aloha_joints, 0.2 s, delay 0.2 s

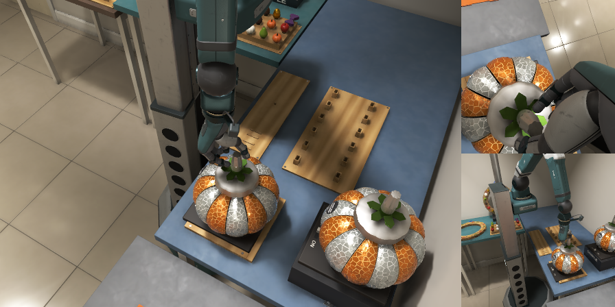R joints 71 37 125 18 88, 220 -357 248, 56 22 -80, -74 -29 -60, 22, tips 15 21 124, 15 73 126, 7 43 72. Torso joints 935. Base. Camera 419 -863 978, -23 56 -79, 92 38 0
[1.236, 0.645, 2.190, 0.312, 1.531, 0.23, 0.015, 0.021, 0.124, 0.015, 0.073, 0.126, 0.007, 0.043, 0.072, 0.935, 0.000, 0.000, 0.000]

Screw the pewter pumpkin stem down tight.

[1.232, 0.681, 2.092, 0.368, 0.783, 0.15, 0.015, 0.026, 0.124, 0.015, 0.067, 0.126, 0.007, 0.043, 0.075, 0.935, 0.000, 0.000, 0.000]
